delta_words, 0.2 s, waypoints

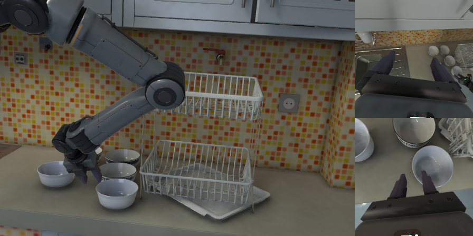R -258 490 1077, 21 81 55, 98 -21 -6, 40. L -829 -22 1251, 31 65 69, 92 -1 -40, 94. Camera 601, 1 24 97, 100 -6 0

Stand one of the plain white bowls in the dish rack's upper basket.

R right 5 down 21 away 14 tipright 1 L right 0
